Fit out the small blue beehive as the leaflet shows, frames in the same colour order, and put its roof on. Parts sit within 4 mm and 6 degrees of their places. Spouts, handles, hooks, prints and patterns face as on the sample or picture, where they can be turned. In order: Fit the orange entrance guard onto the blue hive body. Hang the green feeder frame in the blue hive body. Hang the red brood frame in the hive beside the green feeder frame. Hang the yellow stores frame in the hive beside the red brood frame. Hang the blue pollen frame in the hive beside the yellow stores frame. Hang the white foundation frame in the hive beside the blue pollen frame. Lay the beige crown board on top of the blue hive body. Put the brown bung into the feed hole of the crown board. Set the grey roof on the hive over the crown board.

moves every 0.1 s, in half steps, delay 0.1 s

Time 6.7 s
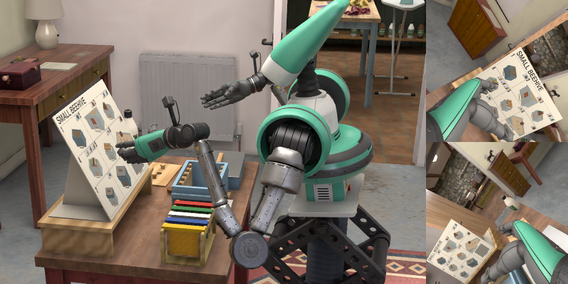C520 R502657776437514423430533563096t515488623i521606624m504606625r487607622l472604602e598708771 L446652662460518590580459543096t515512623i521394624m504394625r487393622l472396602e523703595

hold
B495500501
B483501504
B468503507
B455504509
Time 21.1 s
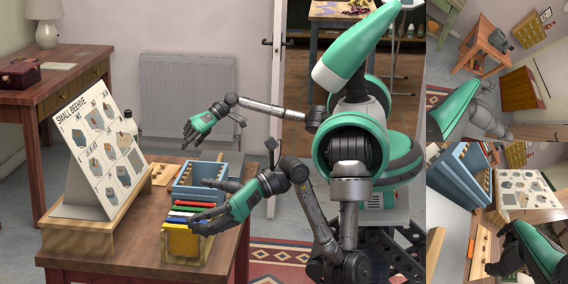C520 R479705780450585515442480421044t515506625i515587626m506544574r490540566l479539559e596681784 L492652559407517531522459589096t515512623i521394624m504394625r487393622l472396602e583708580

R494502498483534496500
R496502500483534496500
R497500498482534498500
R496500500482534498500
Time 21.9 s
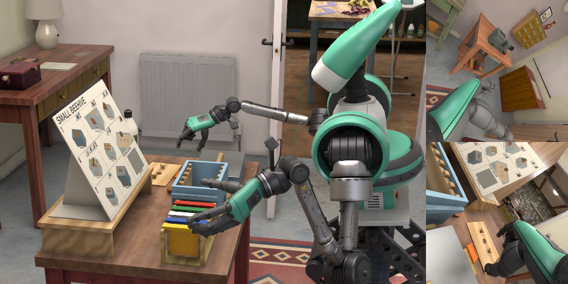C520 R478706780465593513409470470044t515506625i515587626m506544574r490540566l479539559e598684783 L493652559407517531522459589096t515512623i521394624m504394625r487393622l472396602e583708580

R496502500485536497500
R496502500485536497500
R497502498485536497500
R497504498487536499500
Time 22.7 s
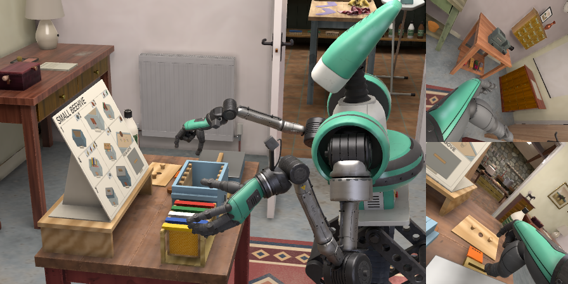C520 R476708780475596509408473528044t515506625i515587626m506544574r490540566l479539559e592692775 L493652559407517531522459589096t515512623i521394624m504394625r487393622l472396602e583708580

R497504498489536498500
R496504500489536498500
R496504500491538499500
R496506500491538499500e471502479
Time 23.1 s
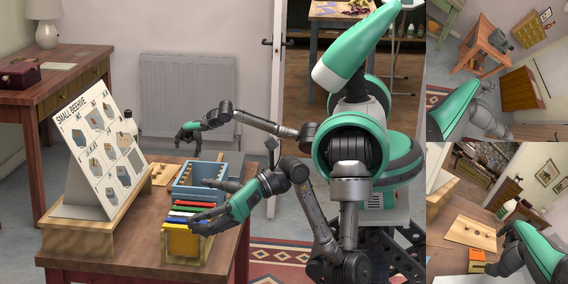C520 R476709780478597507417478551044t515506625i515587626m506544574r490540566l479539559e588694770 L493652559407517531522459589096t515512623i521394624m504394625r487393622l472396602e583708580

R497506498492538497500
R497504498492538497500
R497506498494536498500
R496506500494536498500
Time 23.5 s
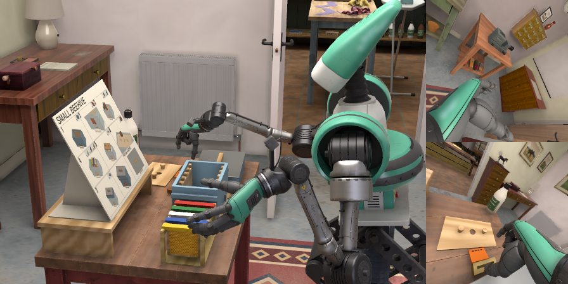C520 R475710779482598507435483574044t515506625i515587626m506544574r490540566l479539559e581694765 L493652559407517531522459589096t515512623i521394624m504394625r487393622l472396602e583708580

R496506500492538497500
R496504500494538498500
R497506498494538498500
R498506499494538498500
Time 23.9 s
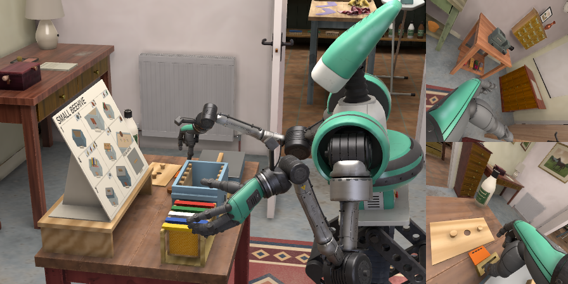C520 R474711779485599506458488590044t515506625i515587626m506544574r490540566l479539559e573693759 L493652559407517531522459589096t515512623i521394624m504394625r487393622l472396602e583708580

R497504501492538497500
R496506500492538497500
R496506500494538498500
R497508501494536498500
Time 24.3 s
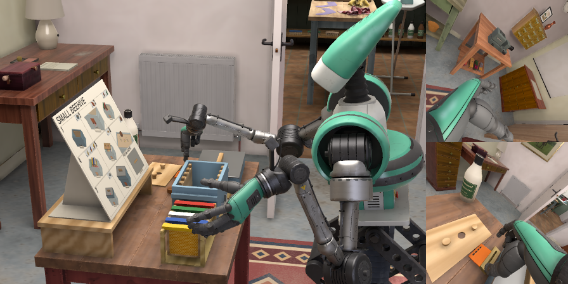C520 R473713779488599504486494599044t515506625i515587626m506544574r490540566l479539559e565690753 L493652559407517531522459589096t515512623i521394624m504394625r487393622l472396602e583708580

R497510501494534498500
R498520499494530498500
R498532499496524500500
R500538500498516499500
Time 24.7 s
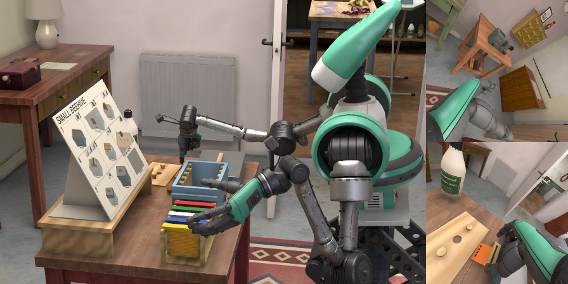C520 R473716779491600502511499599044t515506625i515587626m506544574r490540566l479539559e559684748 L493652559407517531522459589096t515512623i521394624m504394625r487393622l472396602e583708580

R499536502
R499528502500502500500
R500516500
R501506498
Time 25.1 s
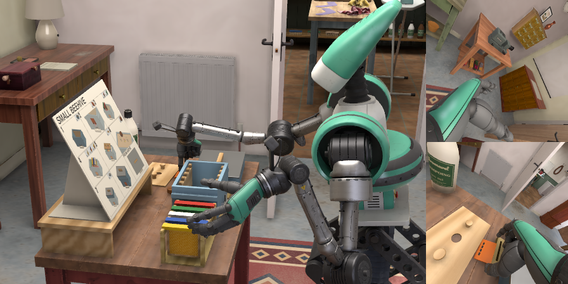C520 R473723779491600502519500598044t515506625i515587626m506544574r490540566l479539559e557683745 L492652559407517531522459589096t515512623i521394624m504394625r487393622l472396602e583708580

R501502498
hold
hold
R503508499498498499500
R504516498498496499500
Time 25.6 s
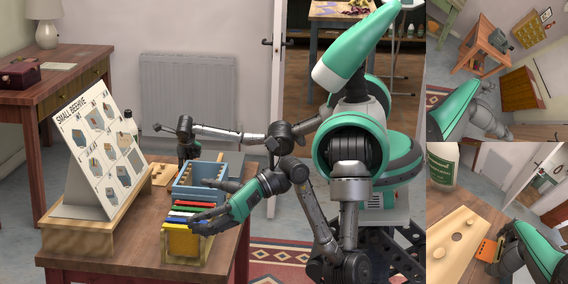C520 R473724779491600502519500598044t515506625i515587626m506544574r490540566l479539559e557684745 L493652559407517531522459589096t515512623i521394624m504394625r487393622l472396602e583708580

R503518499
R501516498
R501514498
R500512500
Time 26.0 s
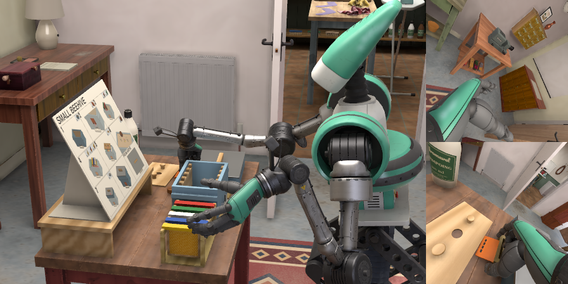C520 R473728778492600501517501598044t515506625i515587626m506544574r490540566l479539559e558685745 L493652559407517531522459589096t515512623i521394624m504394625r487393622l472396602e583708580

R500508500
hold
hold
R502500501
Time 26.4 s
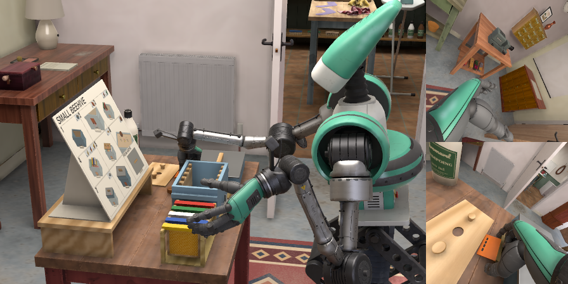C520 R473730778492600501517500598044t515506625i515587626m506544574r490540566l479539559e558685745 L493652559407517531522459589096t515512623i521394624m504394625r487393622l472396602e583708580

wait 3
Rt500505500i500495500
hold
Rt500505500
Rt500504500i500495500
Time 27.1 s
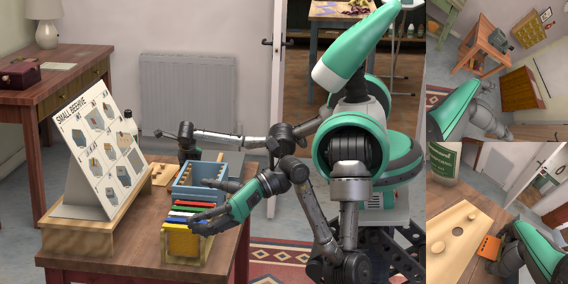C520 R473730778492600501517500598038t515510625i515583626m506544574r490540566l479539559e558685745 L493652559407517531522459589096t515512623i521394624m504394625r487393622l472396602e583708580

Rt500503500i500495500
Rt500503500i500495500
Rt500499500i500499500
Rt500505499i500495499m500500499r500500499l500500499
Rt501511499i501490499m500500497r500500497l500500498
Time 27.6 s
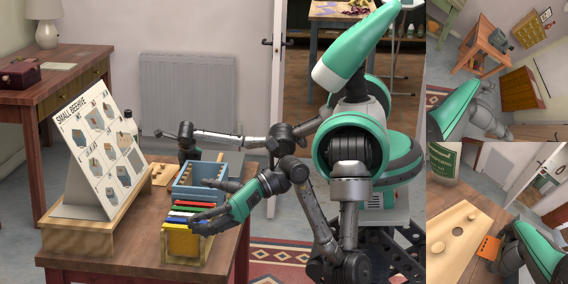C520 R473730778492600501517500598035t515512625i515579626m506544574r490540566l479539559e558685745 L492652559407517531522459589096t515512623i521394624m504394625r487393622l472396602e583708580

Rt501514499i501488499l501500497
Rt501512499m500500497r500500497
Rt500514498i501486498m500500497r500500497l501501497
R500488500m500500497r500500497
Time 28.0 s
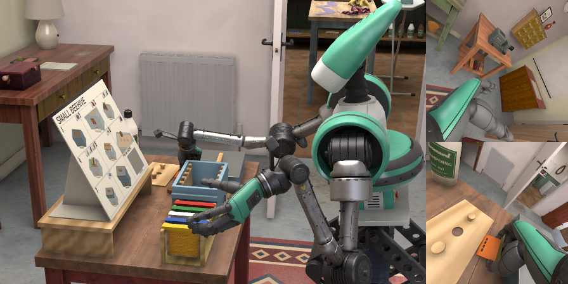C520 R473730778492600501517500598032t515514624i515579626m506544571r490540563l479539557e558686745 L493652559407517531522459589096t515512623i521394624m504394625r487393622l472396602e583708580

R500470500m500500497r500500497l500500498
R501452498500498500500m500500497r500500497l500500498
R504444498502494501500e505498518
R507448497503488502500t501514499m500500497r500501498l500501498
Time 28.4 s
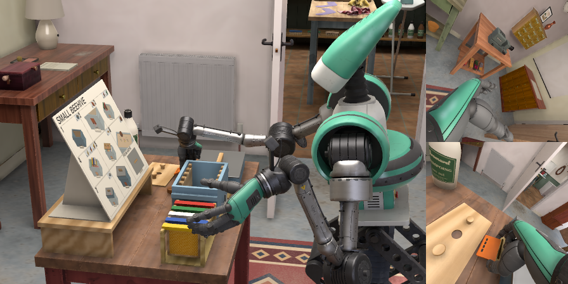C520 R473724778492600501517500599032t515514624i515578625m506544567r490540559l479539554e558685746 L492652559407517531522459589096t515512623i521394624m504394625r487393622l472396602e583708580

R512460496507480504500
R517472492509472504500
R520480491511468505500m500501498r499501499l500501499
R523486491511466505500
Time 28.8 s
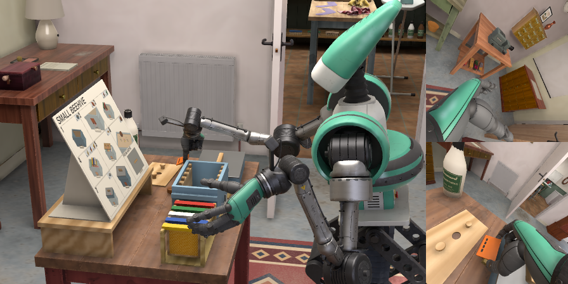C520 R476715777489599504502496600032t515514625i515578625m506544564r491541558l479540552e564689750 L492652559407517531522459589096t515512623i521394624m504394625r487393622l472396602e583708580

R523490491511464505500
R523490491513464506500r500501499l500501499
R523488491513466506500
R523488491513466506500
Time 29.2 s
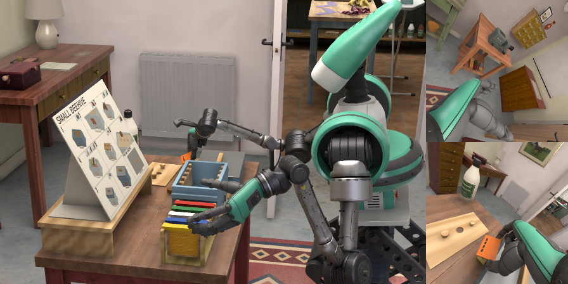C520 R480712776482598510477486596033t515514625i515578625m506545563r490541557l478541551e575697757 L492652559407517531522459589096t515512623i521394624m504394625r487393622l472396602e583708580

R522488492511464505500
R522490492511464505500e559506538
R523490494512466508500e561500539
R524490492512466508500
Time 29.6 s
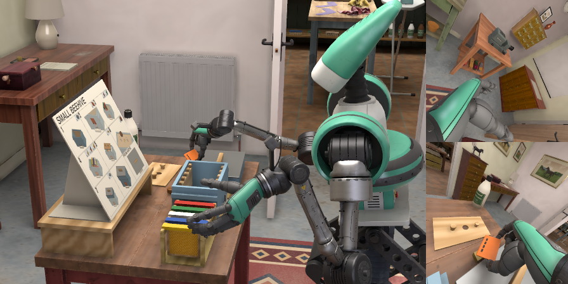C520 R485710774475596513453476585033t515514625i515578625m506545563r490542556l478542551e588699764 L492652559407517531522459589096t515512623i521394624m504394625r487393622l472396602e583708580

R523488491511464505500
R523488491511464505500
R522488492513464506500
R522490492513466506500
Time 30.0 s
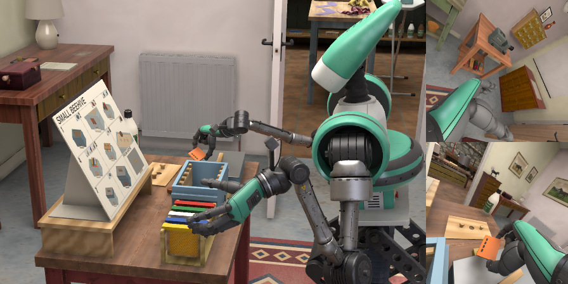C520 R490707772466593514434466567033t515514625i515578625m506545563r490542556l478542551e601698771 L493652559407517531522459589096t515512623i521394624m504394625r487393622l472396602e583708580

R523492494513466506500
R524492492516466505500
R523492491516466505500
R522494492516466505500
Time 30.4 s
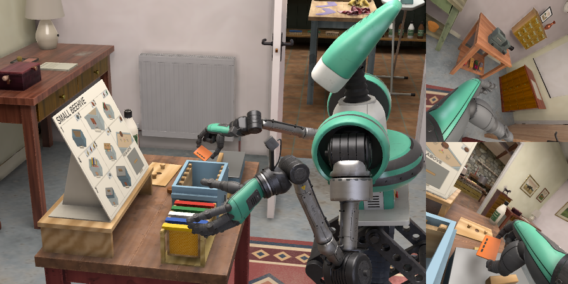C520 R494705771458590515422456544033t515514625i515578625m506545563r490542556l478542551e613693779 L493652559407517531522459589096t515512623i521394624m504394625r487393622l472396602e583708580

R523494494517466506500
R523494494518468505500
R522494492518468505500
R523496491520468506500e537438528
